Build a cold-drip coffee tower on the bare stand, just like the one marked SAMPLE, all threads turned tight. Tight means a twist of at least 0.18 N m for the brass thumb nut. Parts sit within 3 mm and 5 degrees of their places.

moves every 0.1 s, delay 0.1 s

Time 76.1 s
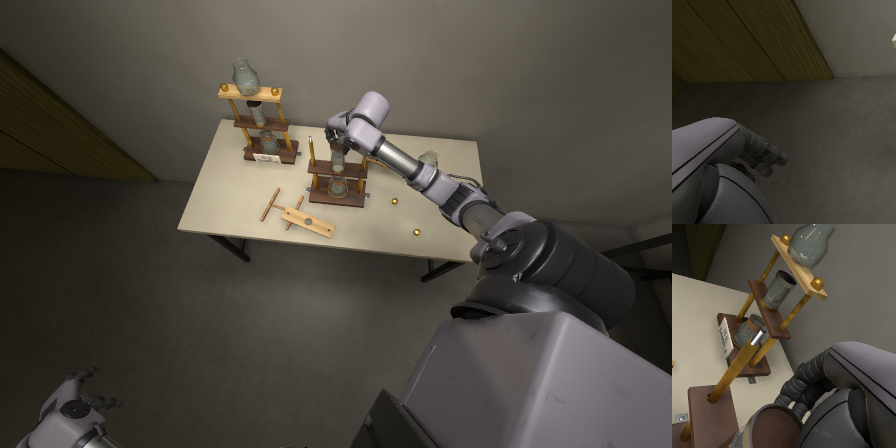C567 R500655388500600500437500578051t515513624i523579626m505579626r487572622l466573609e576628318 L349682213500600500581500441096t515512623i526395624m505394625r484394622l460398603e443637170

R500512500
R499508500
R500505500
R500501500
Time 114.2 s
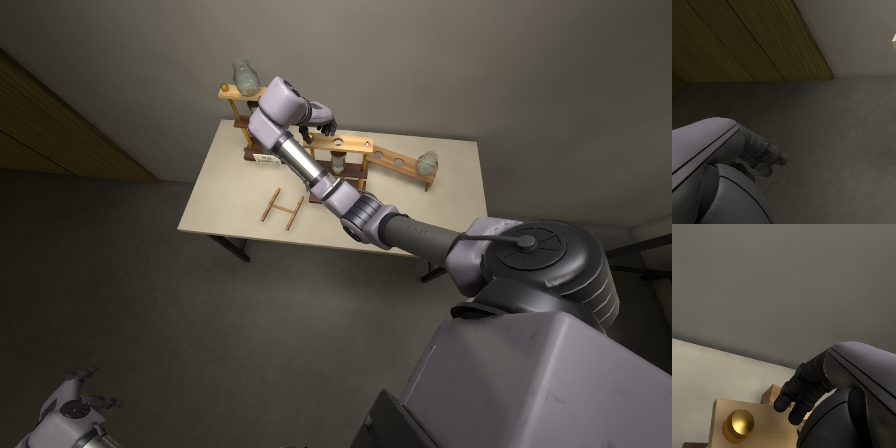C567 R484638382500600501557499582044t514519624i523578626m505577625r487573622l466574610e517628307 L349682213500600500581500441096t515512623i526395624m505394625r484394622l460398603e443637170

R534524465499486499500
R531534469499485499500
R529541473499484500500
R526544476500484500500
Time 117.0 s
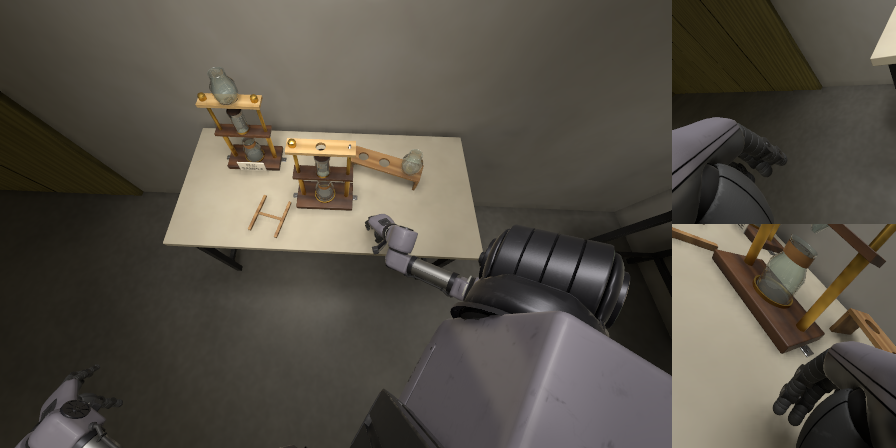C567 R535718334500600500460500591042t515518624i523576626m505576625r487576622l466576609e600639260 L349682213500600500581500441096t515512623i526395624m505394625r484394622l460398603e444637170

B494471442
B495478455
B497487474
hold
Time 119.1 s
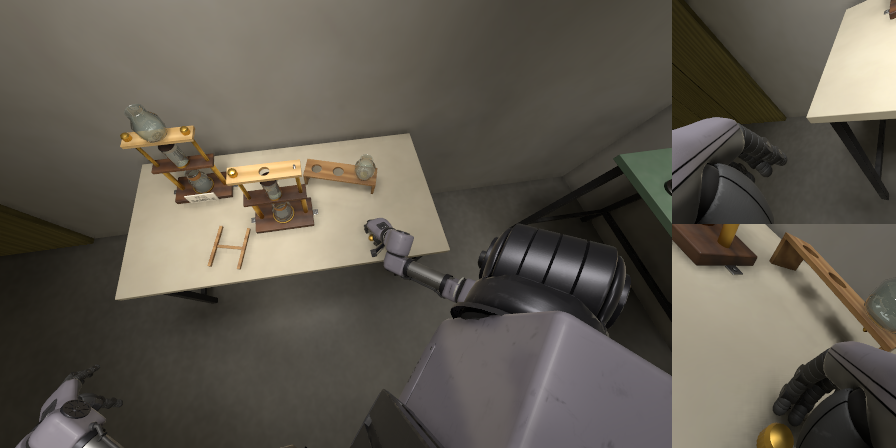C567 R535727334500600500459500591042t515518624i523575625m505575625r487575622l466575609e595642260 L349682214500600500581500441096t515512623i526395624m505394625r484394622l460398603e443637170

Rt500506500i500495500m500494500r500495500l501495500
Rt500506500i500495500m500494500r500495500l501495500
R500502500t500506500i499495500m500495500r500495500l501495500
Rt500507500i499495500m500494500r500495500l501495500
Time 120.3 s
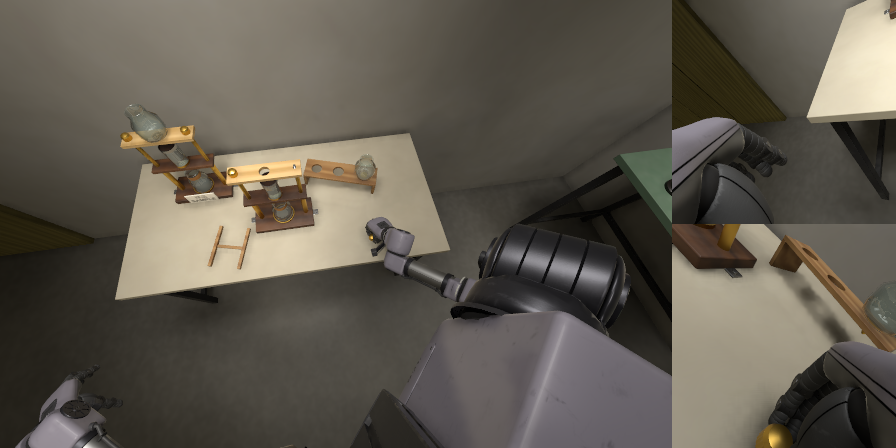C567 R535725334500600500458500591019t515527625i522562626m505560626r489555622l470556609e596641260 L349682213500600500581500441096t515512623i526395624m505394625r484394622l460398603e443637170

R477459508500486500500t502517495i499488496
R472458510500483500500t503519494i499487495m500494497
R471458510500482500500t503521493i499486495m500493497
R474460509500482500500t503522493
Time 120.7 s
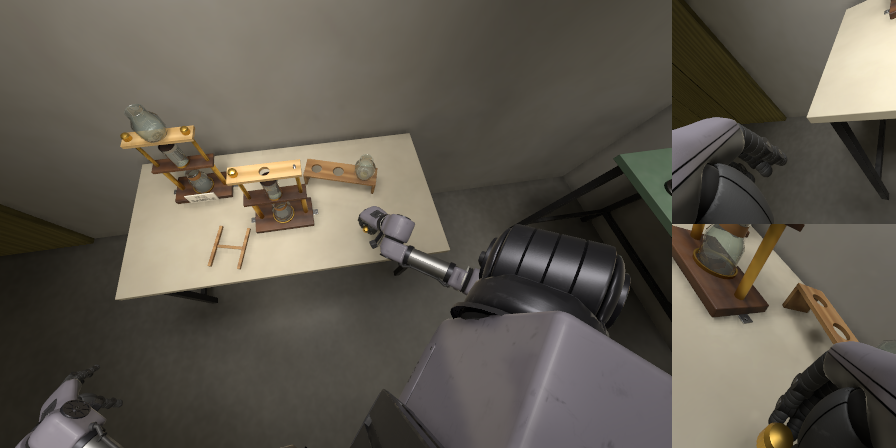C567 R526709337500600500441500581018t514528624i522562626m505560625r489554622l470556609e600639265 L349682213500600500581500441096t515512623i526395624m505394625r484394622l460398603e443637170

R473460510500481500500
R475463509499482500500i499485495
R474463509499482500500
R476464509499482500500
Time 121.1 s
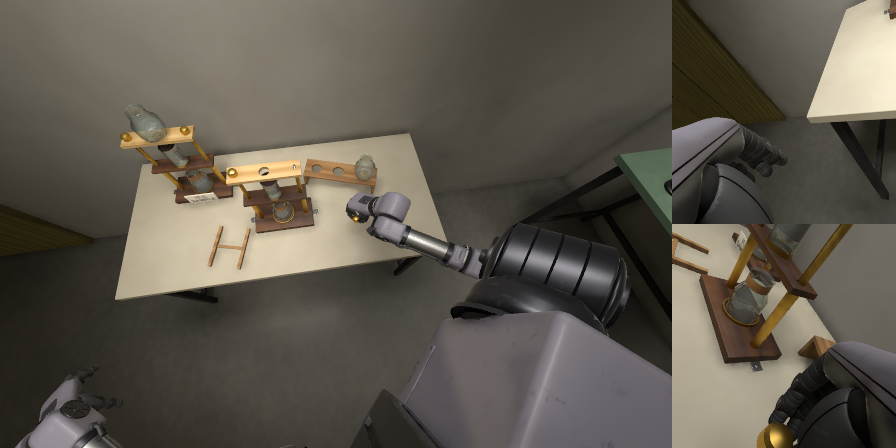C567 R515693341500600500422500563017t514529624i522562626m505560625r489554622l470556609e600638277 L349682214500600500581500441096t515512623i526395624m505394625r484394622l460398603e443637170

R476464509500481501500
R477465509500482501500
R476464509500482500500
R476465509499482500500
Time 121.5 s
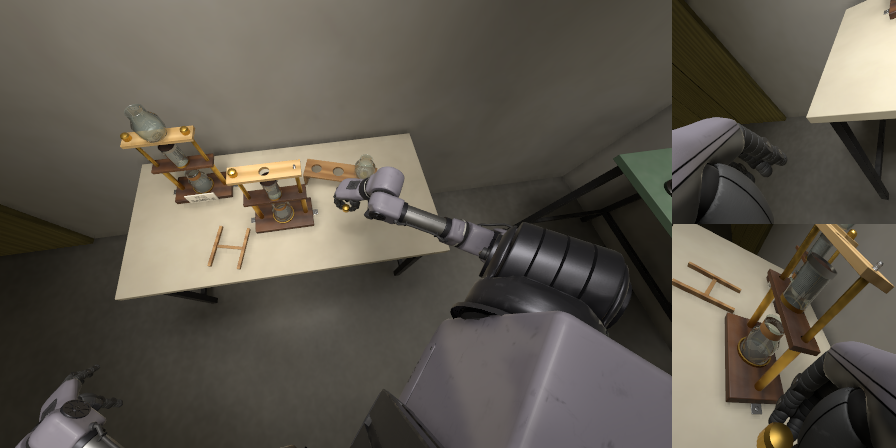C567 R506678344500600500409500541017t514529624i522562626m505560625r489554622l470556609e598634292 L349682213500600500581500441096t515512623i526395624m505394625r484394622l460398603e443637170

R476464509499482500500
R477465509500482500500
R476464508500482500500
R475465508499482500500
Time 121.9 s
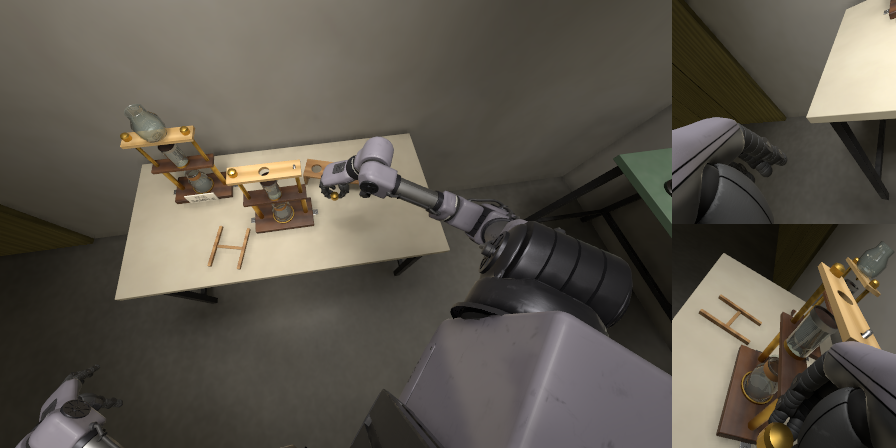C567 R496664348500600500401500516017t514529624i522562626m505560625r489554622l470556609e591631306 L349682214500600500581500441096t515512623i526395624m505394625r484394622l460398603e443637170

R475464509500482500500
R474464510500482500500
R472464511500482500500
R468466515499482500500
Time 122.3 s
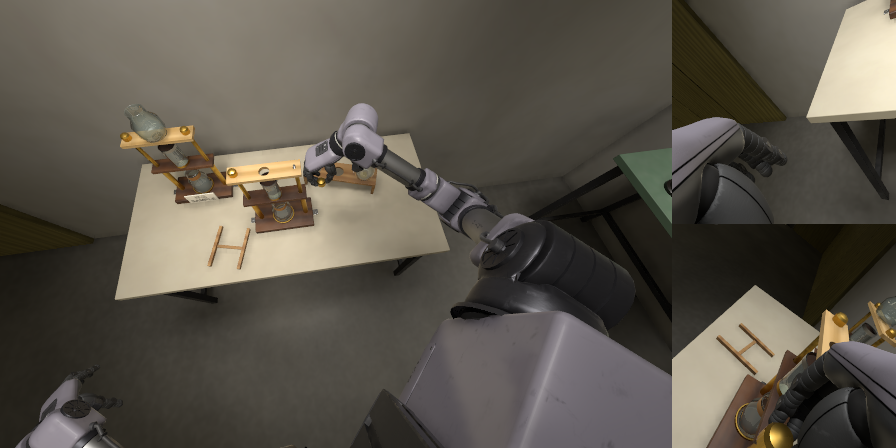C567 R485649351500600500401500490017t514529624i522562626m505560625r489554622l470556609e576630316 L349682213500600500581500441096t515512623i526395624m505394625r484394622l460398603e443637170

R465470518500482500500t504521493
R465480521500484500500
R468492521500487500500
R478505515500491500500
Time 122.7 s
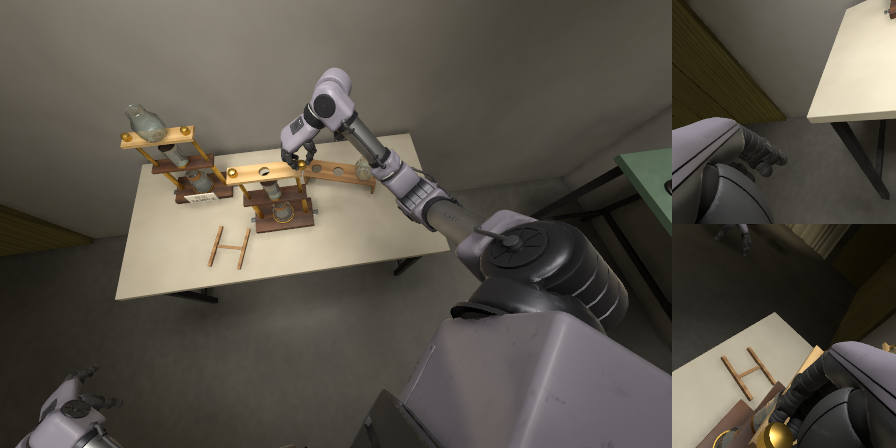C567 R472639359500600500406500466017t514529624i522562626m505560625r489554622l470556609e550628322 L349682214500600500581500441096t515512623i526395624m505394625r484394622l460398603e444637170

R487512509500495500500
R495510504501498500500
hold
R500500500
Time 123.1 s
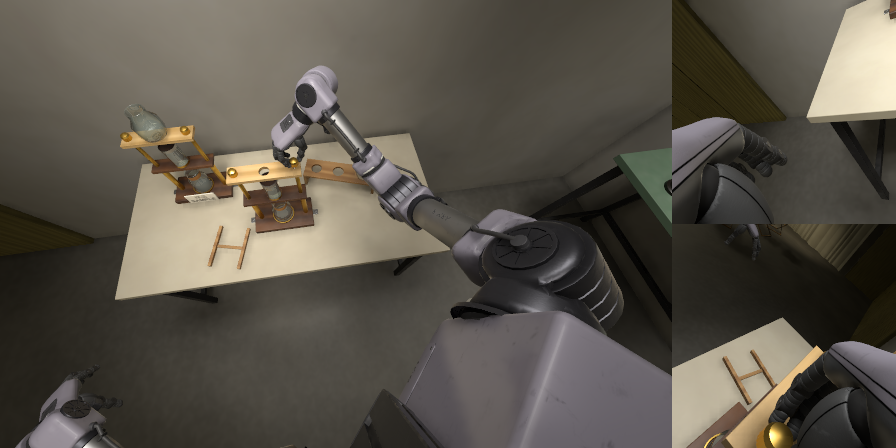C567 R467642363500600500409500460017t514529624i522562626m505560625r489554622l470556609e538625322 L349682213500600500581500441096t515512623i526395624m505394625r484394622l460398603e443637170

R500500500500500500500
hold
hold
R499499500498500501500
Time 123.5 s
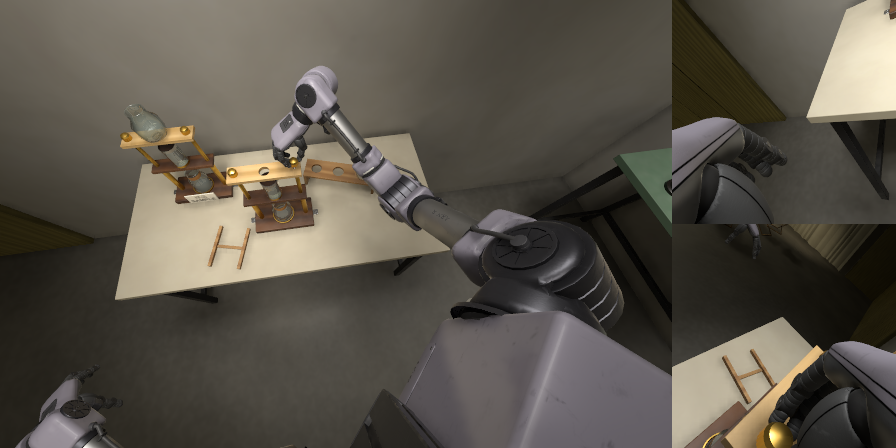C567 R467642363500600500409500460017t514529624i522562626m505560625r489554622l470556609e538626322 L349682213500600500581500441096t515512623i526395624m505394625r484394622l460398603e443637170

R499499500496500502500
R500500501
R500502501
R500503500
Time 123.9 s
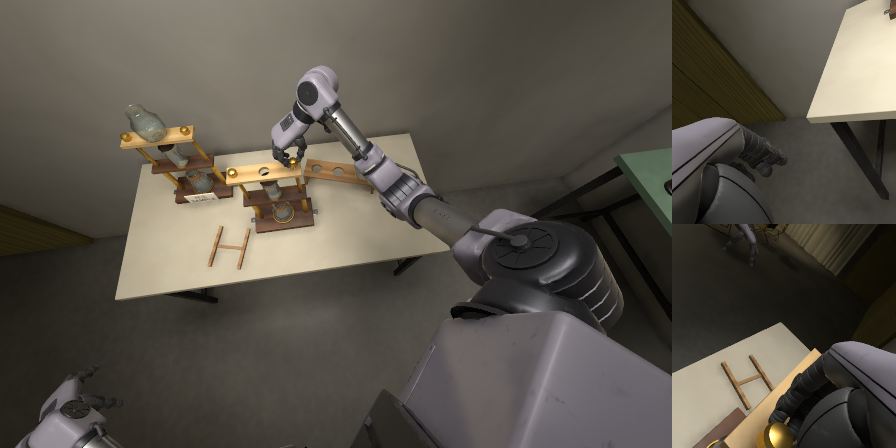C567 R466642362498600497409497459017t514529624i522562626m505560625r489554622l470556609e539625322 L349682214500600500581500441096t515512623i526395624m505394625r484394622l460398603e443637170

R500504500
R500505500
R500505500
hold
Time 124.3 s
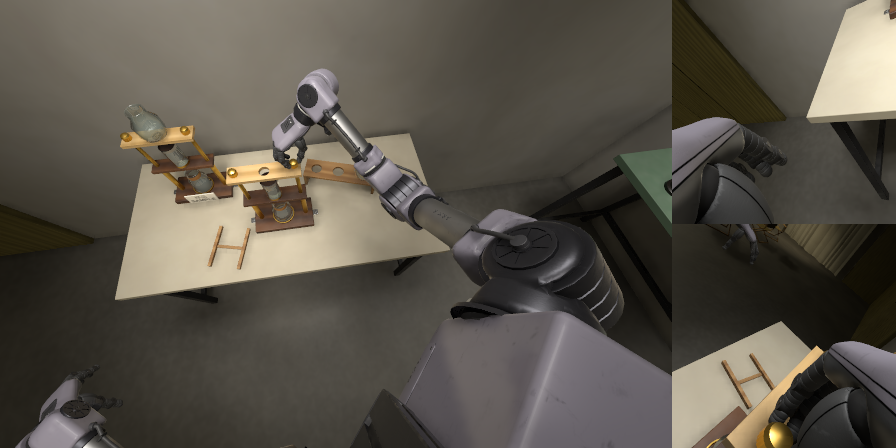C567 R466644362498600497409497460017t514529624i522562626m505560625r489554622l470556609e539625322 L349682213500600500581500441096t515512623i526395624m505394625r484394622l460398603e443637170

hold
hold
R500502500499500501500
R500504500499504501500
R501503500500522500500
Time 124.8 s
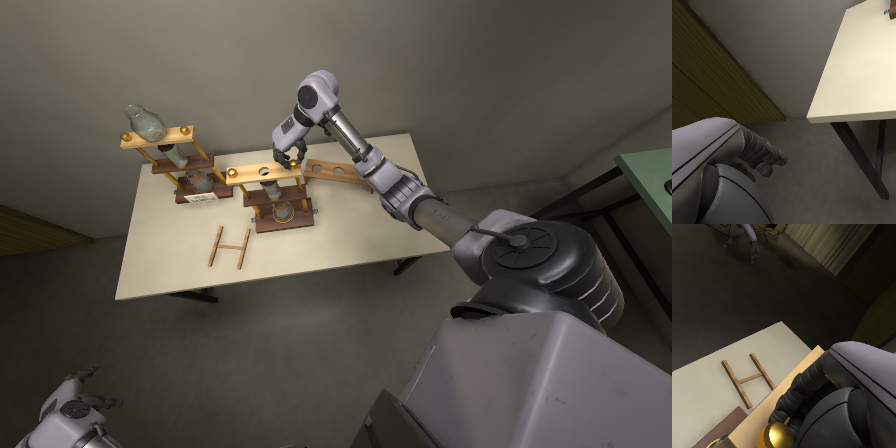C567 R466645362498600496409496460017t514529624i522562626m505560625r489554622l470556609e539626322 L349682213500600500581500441096t515512623i526395624m505394625r484394622l460398603e443637170

R500502500500541500500
R501502500500552500500
R500502500500554500500
R500502500500555500500
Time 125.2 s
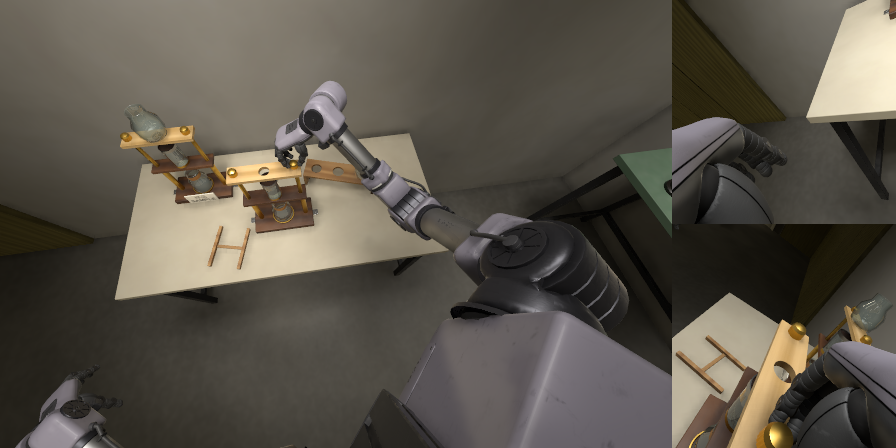C567 R466645363496600497400497506017t515529624i522562626m505560625r489554622l470556609e545633315 L349682213500600500581500441096t515512623i526395624m505394625r484394622l460398603e443637170

R500502500501556500500
R500502500501556500500
R500501500501552500500
R500501500501534500500
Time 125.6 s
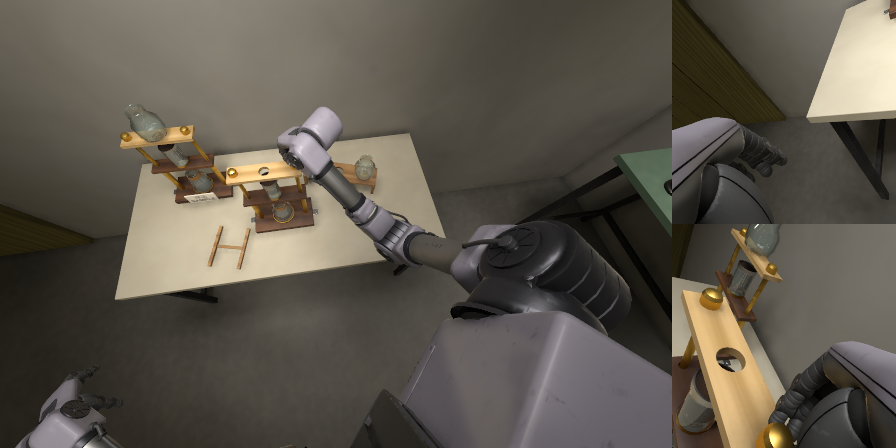C567 R466645363495600501433496574017t514528624i522561626m505559625r489554622l470556609e534641297 L349682213500600500581500441096t515512623i526395624m505394625r484394622l460398603e443637170

hold
hold
R499501500500500499500
hold
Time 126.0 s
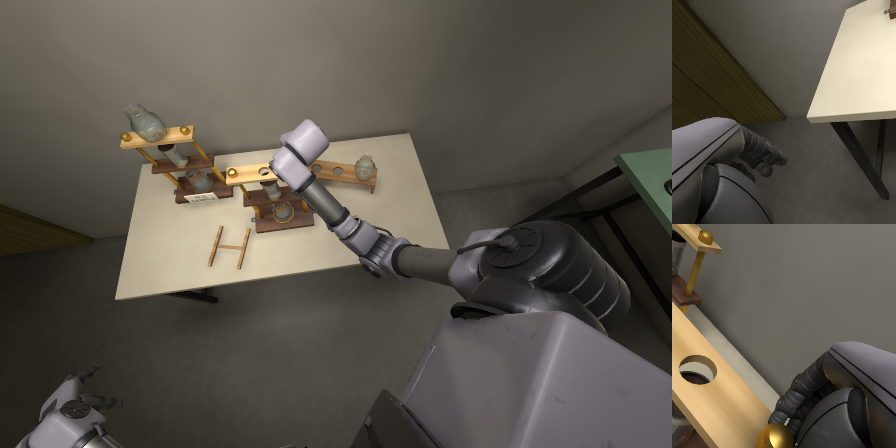C567 R467645363495600503458496590017t514528624i522561626m505559625r489554622l470556609e527641290 L349682213500600500581500441096t515512623i526395624m505394625r484394622l460398603e443637170

hold
R499501502t503517496i499489496m500496499
R498502504t501506499i500496499m500499500
R497502506500501499500t500500499i500501500m500501500
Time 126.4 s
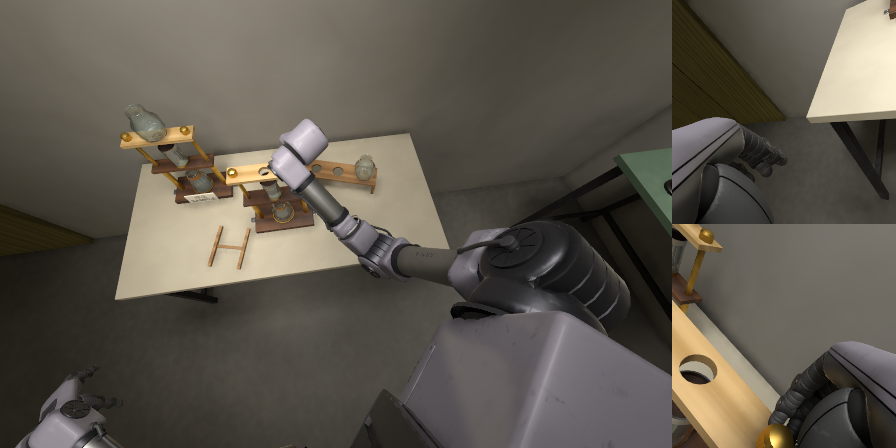C567 R466645363496600502457496590018t514527625i522561626m505559625r489554622l470556609e526641290 L349682213500600500581500441096t515512623i526395624m505394625r484394622l460398603e443637170

R496502507500501498500t500501499r500501500l500501500
R495501509500500498500t500502499i500503500m500502500r500502500l500502500
R494501509i500502500m500502500r500502500
R489500507501499499500t502506499i500504500m500504500r500504500l499504500
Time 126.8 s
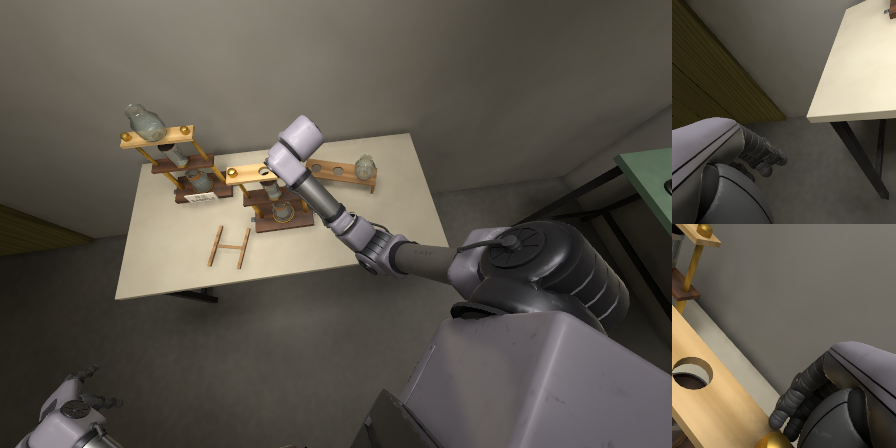C567 R465646365498600502458498591030t512517625i522562626m505560625r488555622l470557609e525640292 L349682213500600500581500441096t515512623i526395624m505394625r484394622l460398603e443637170

R484500505501498500500t503507499i501508500m500508500r499508500l499506500
R482500508501497500500t505508499i501510500m500511500r499510500l498512500
R485500515t506509500i501511500m500512500r499514500l497516500
R492500527501498500500i501509500m500510500l497514500
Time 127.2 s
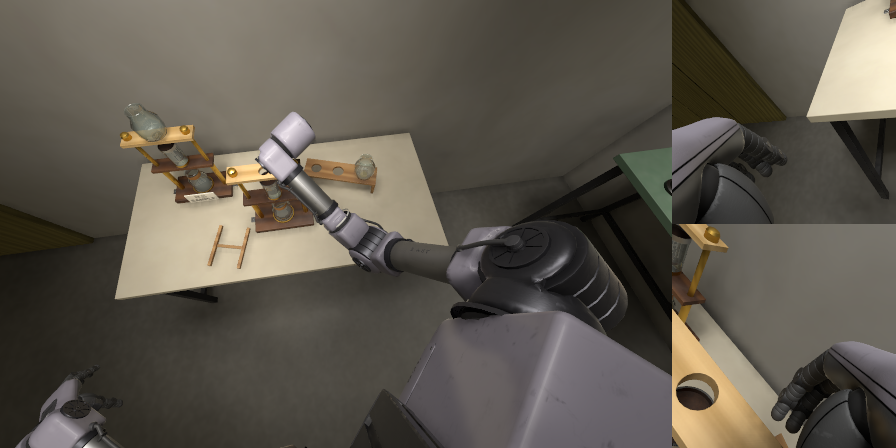C567 R460646367499600502455498589046t516509624i523571626m505570625r488565622l468567609e521637293 L349682213500600500581500441096t515512623i526395624m505394625r484394622l460398603e443637170

R501499531501497501500r499511500l498509500
R514499515500497501500t498503499i500502500r499507500
R523500494500497500500t498498500
R520501482500497500500l500501500
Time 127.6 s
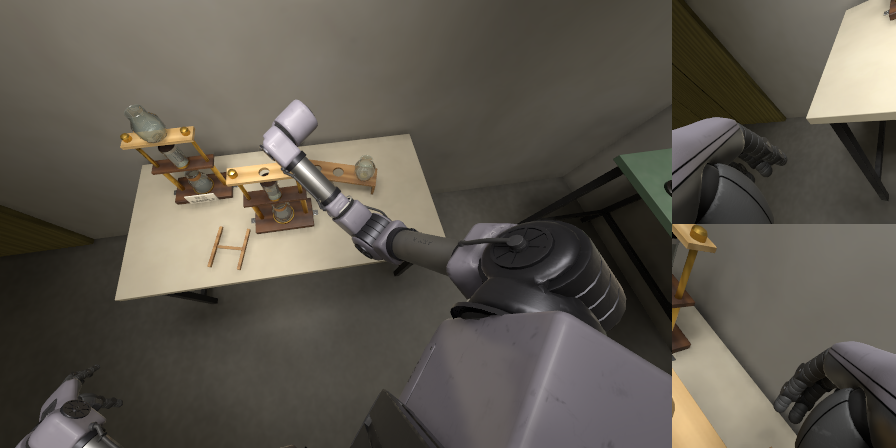C567 R462645375499600502452498588045t517519624i523578626m505578625r486578622l465578609e522635300 L349682214500600500581500441096t515512623i526395624m505394625r484394622l460398603e443637170

R510501481500497500500
R500502481t500491501
R492502483499498500500t502490501
R484502487499497500500t505491501
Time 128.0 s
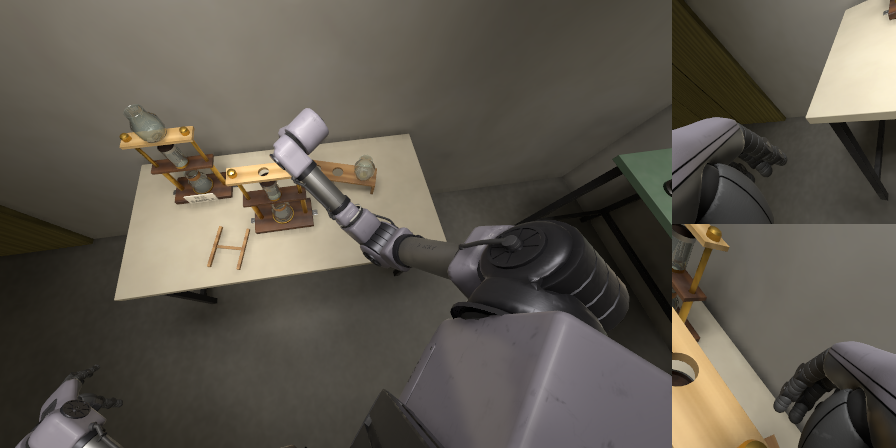C567 R466646368499600503449497586046t510517624i523578626m505578625r486578622l465579610e528639297 L349682214500600500581500441096t515512623i526395624m505394625r484394622l460398603e443637170

R480500494500497500500t506497501
R481500503500498501500t506502500
R484499512500498501500t505506500
R490499523500498500500t503510500
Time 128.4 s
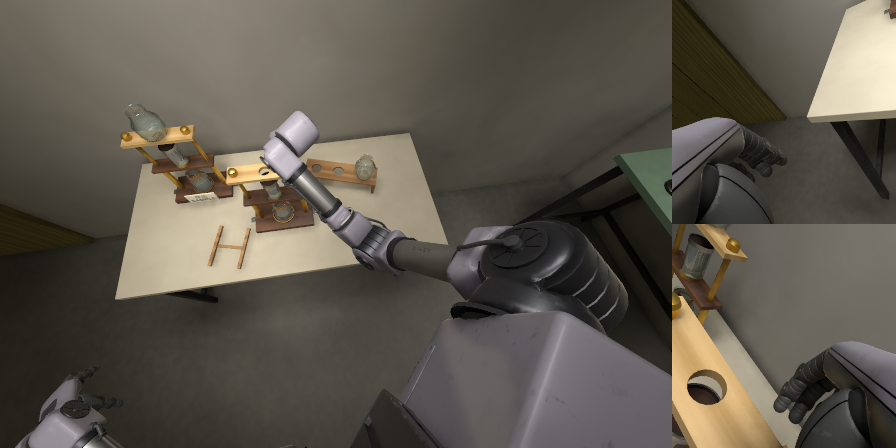C567 R459646367499600502446498584058t516505625i523578626m505578625r486578622l465579610e523638294 L349682213500600500581500441096t515512623i526395624m505394625r484394622l460398603e443637170

R496499530500497500500t500512500
R512499519501497500500t497512500
R524500499501497500500t497505500
R522502484500498500500t497500500
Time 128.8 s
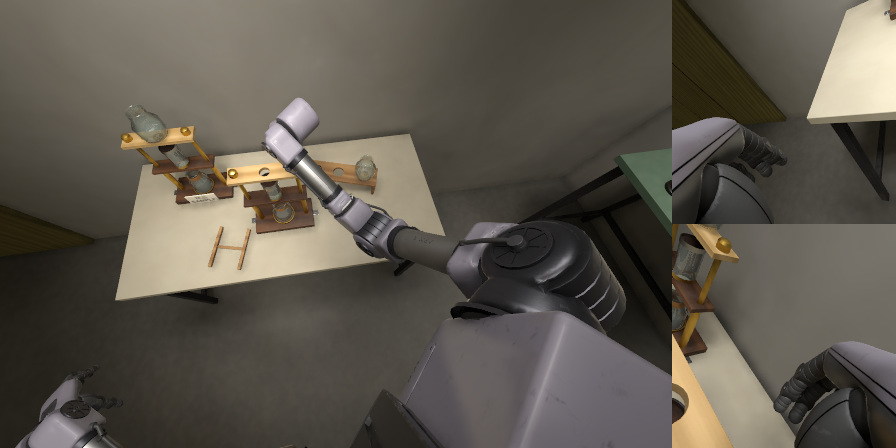C567 R461646375499600502442498582046t518517625i523578626m505578625r486578622l465579610e523635301 L349682214500600500581500441096t515512623i526395624m505394625r484394622l460398603e443637170

R512501482500498500500t497496500
R501502482499497500500t499490501
R494502482499497500500t502489501
R486501485499497501500t505490500
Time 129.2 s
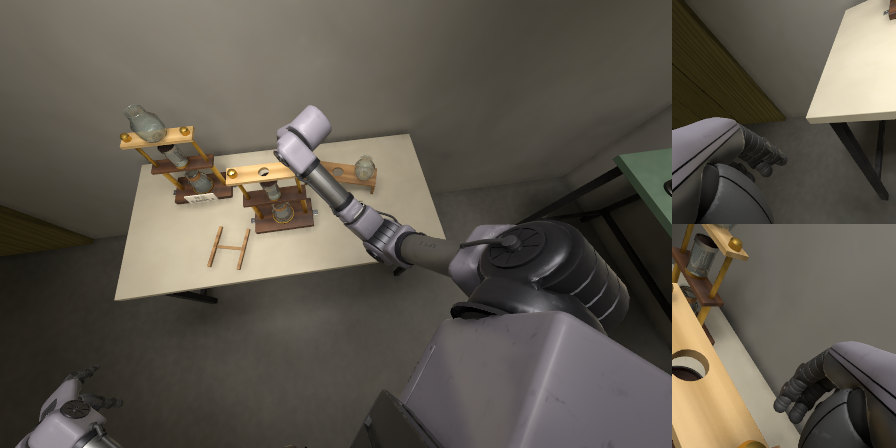C567 R465646368499600502439498579046t510518624i523578626m505578625r486578622l465579610e529639299 L349682214500600500581500441096t515512623i526395624m505394625r484394622l460398603e443637170

R481500492500498501500t507496500
R480499501500498500500t506501500
R482500510500498500500t505506500
R487500522500498500500t503509500
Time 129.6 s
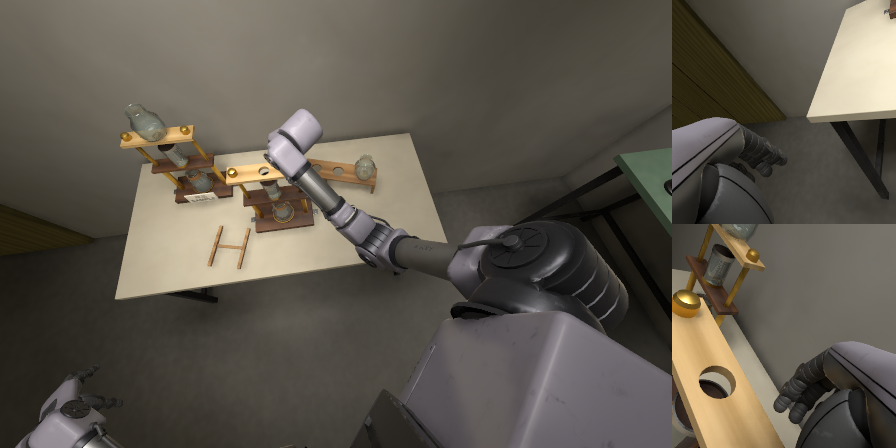C567 R459646366499600502436498577058t516505624i523578626m505578625r486578622l465579610e525638296 L349682213500600500581500441096t515512623i526395624m505394625r484394622l460398603e443637170

R494499529500498500500t500512500
R510499519501497500500t498514500
R524500502501497501500t496507500
R523502487500497501500t497501500
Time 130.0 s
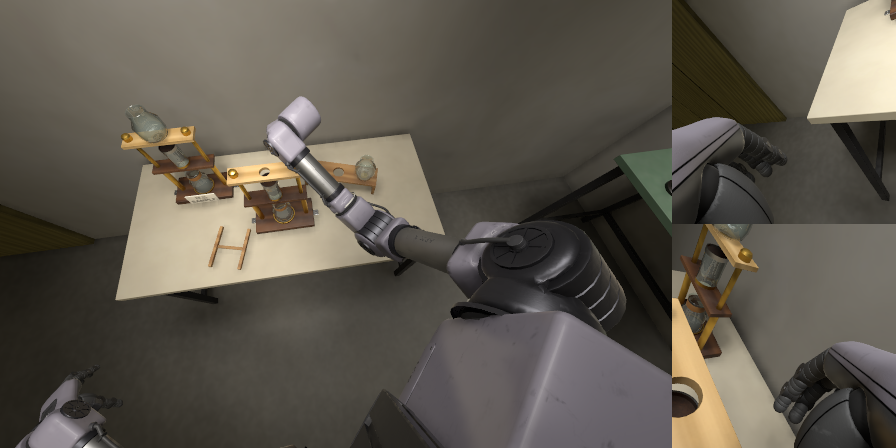C567 R459646374499600502434498575047t518517624i523578626m505578625r486578622l465579610e524635302 L349682214500600500581500441096t515512623i526395624m505394625r484394622l460398603e443637170

R514502484t497495500
R503502482499497500500t498489501
R496502481500497500500t501488501
R487501484499497500500t504490501
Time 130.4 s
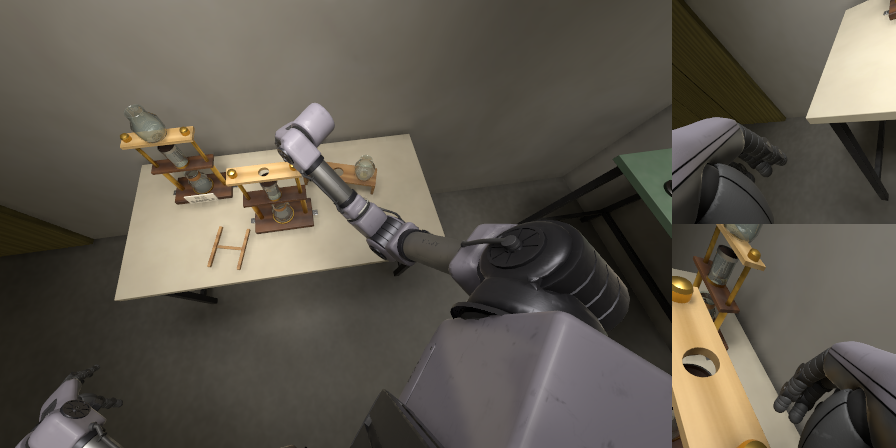C567 R465646368498600502431497572046t510517624i523578626m505578625r486578622l465579610e532638301 L349682214500600500581500441096t515512623i526395624m505394625r484394622l460398603e443637170

R482501490499498500500t506496501
R481500500500498500500t506501501
R482500508500498500500t506506501
R484500519500498501500t505511500
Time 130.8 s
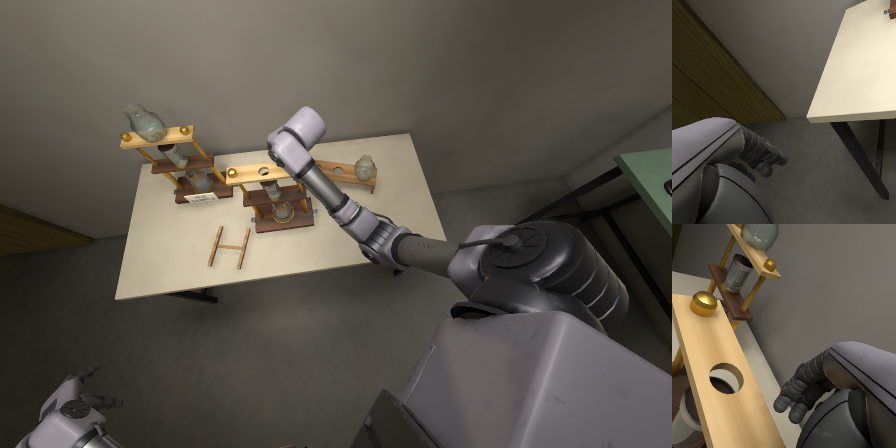C567 R459646365499600502428498570061t515502624i523578626m505578625r486578622l465579610e527638298 L349682213500600500581500441096t515512623i526395624m505394625r484394622l460398603e443637170

R488500527500498501500t502516500
R506500521501497500500t499519500
R523500506501497500500t495515499
R525501491501497501500t496504500
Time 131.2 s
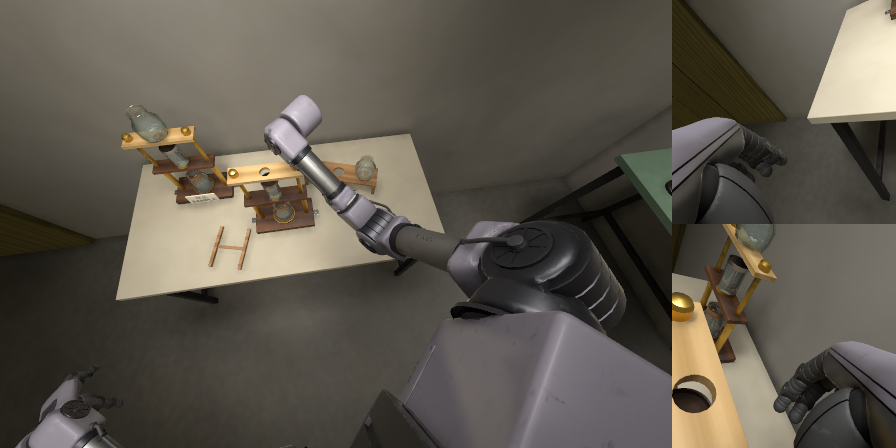C567 R458646373499600501426498567046t519517624i523578626m505578625r486578622l465579610e525634303 L349682214500600500581500441096t515512623i526395624m505394625r484394622l460398603e444637170

R516501485500497500500t496496500
R505502483499497500500t497488501
R498502481499498500500t500486501
R490502483499498500500t504487501
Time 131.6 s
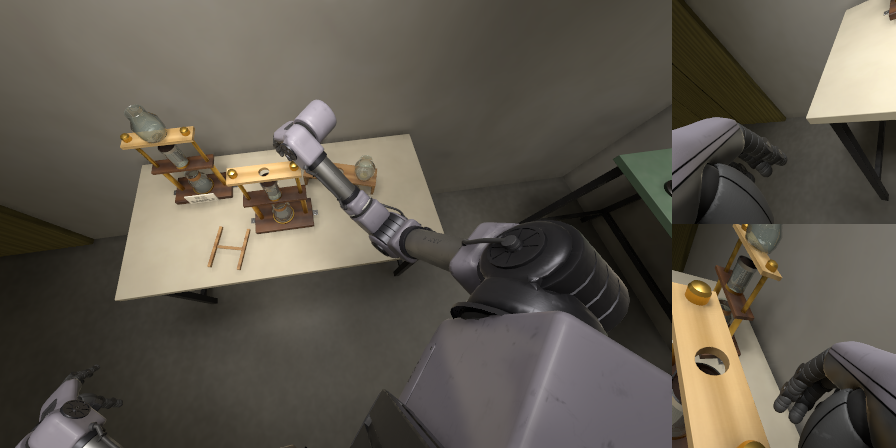C567 R464646368498600502423497564043t510520623i523578626m505578625r486578622l465579610e533638303 L349682214500600500581500441096t515512623i526395624m505394625r484394622l460398603e443637170

R483501487499498500500t507493501
R480500497500498501500t507499501
R480500505500498501500t507505501
R482500517500497500500t505510501
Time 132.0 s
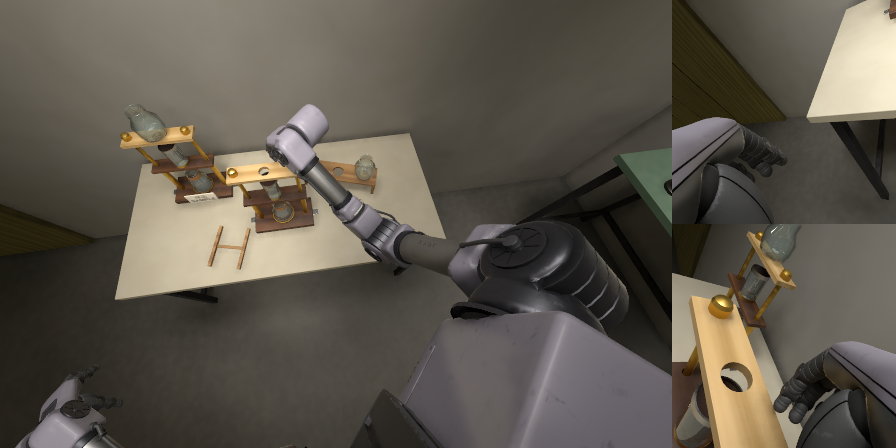C567 R459646365498600502421497561061t515503624i523578626m505578625r486578622l465579610e528638299 L349682213500600500581500441096t515512623i526395624m505394625r484394622l460398603e443637170

R483500526t502514500
R490499523501499501500t499518500
R497500512t497513499
Rt496504500
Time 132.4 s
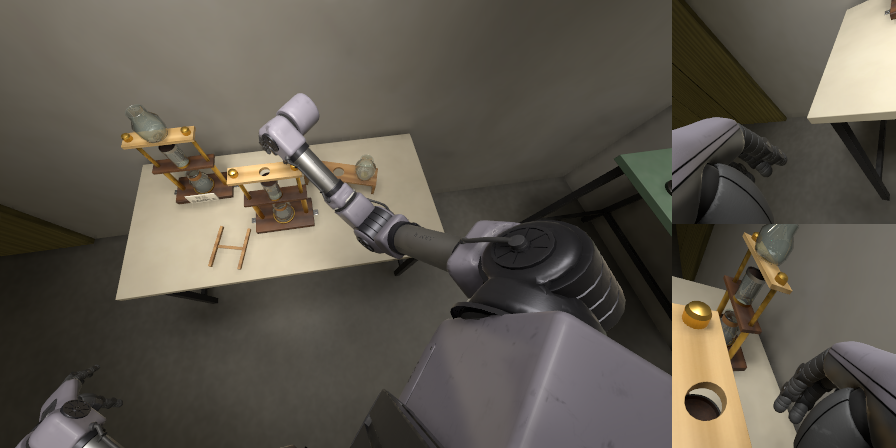C567 R453646372498600501420498559047t519516624i523578626m505578625r486578622l465579610e524633304 L349682214500600500581500441096t515512623i526395624m505394625r484394622l460398603e443637170

Rt496499500
R502501500t496497500
R514501499t497497500
R526501497
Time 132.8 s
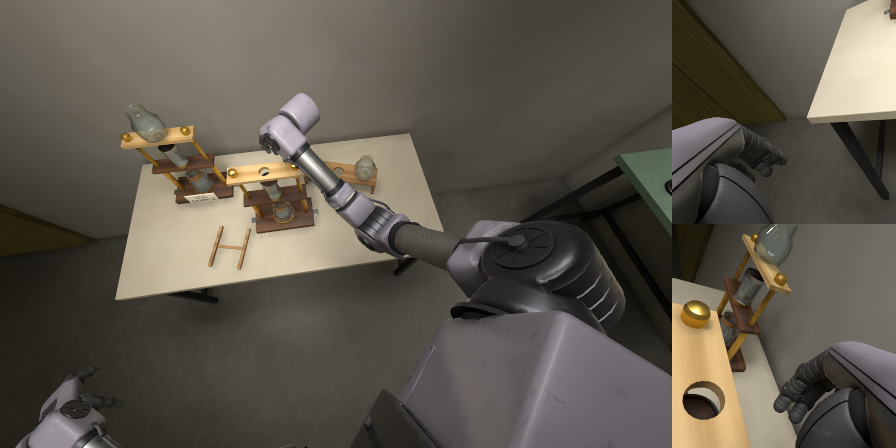C567 R454646372498600502420497559046t516517624i523578626m505578625r486578622l465579610e524633305 L349682214500600500581500441096t515512623i526395624m505394625r484394622l460398603e443637170

R527501492t498498500
R519501488t499496500
R507502483t500493501
R499501482t502493501
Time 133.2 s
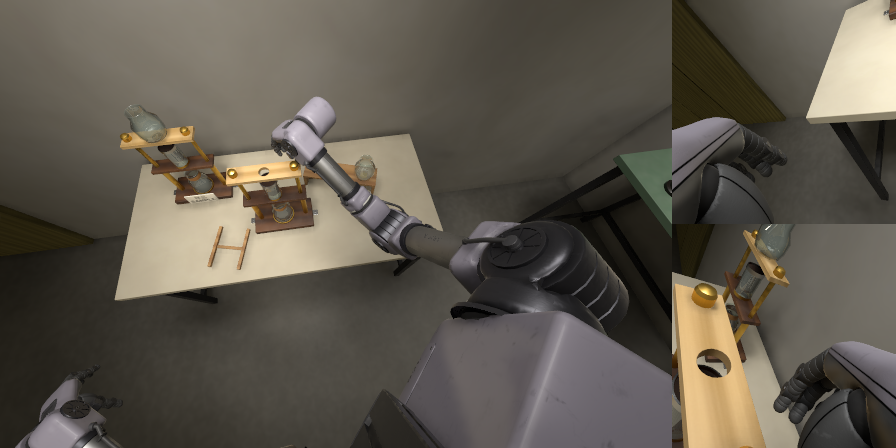C567 R463646369498600502420497559045t511518624i523578626m505578625r486578622l465579610e533637305 L349682214500600500581500441096t515512623i526395624m505394625r484394622l460398603e443637170

R491501484t504494501
R485501488499500500500t507498500
R481500496t508503500
R478499504t509505501i500498500m500499500r500499500l500499500
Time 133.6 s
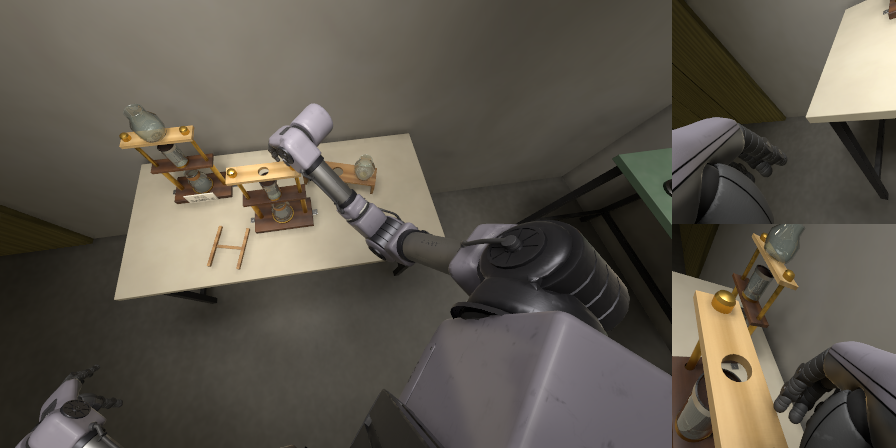C567 R461646364499600502419498559059t508504624i523578626m505578625r486578622l465579610e531638300 L349682214500600500581500441096t515512623i526395624m505394625r484394622l460398603e443637170

R480500516t505523499i499491498m500495499r500496500l501496500
R485500527t502539495i499484497m500492498r500495500l501494500
R504499523t499547492i499484496m500491498r500502500l500501500
R523500508t496497500i501509501m500505501l499504500
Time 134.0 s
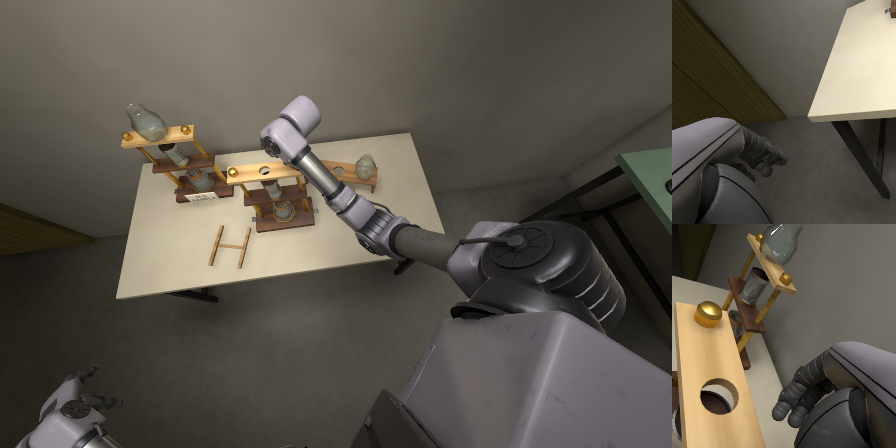C567 R454646371499600501420498559026t517528622i522566623m505572624r487574622l466574610e525634303 L349682213500600500581500441096t515512623i526395624m505394625r484394622l460398603e444637170

R527501493i501515503
R517501487
R506500485
R502502482t503488502
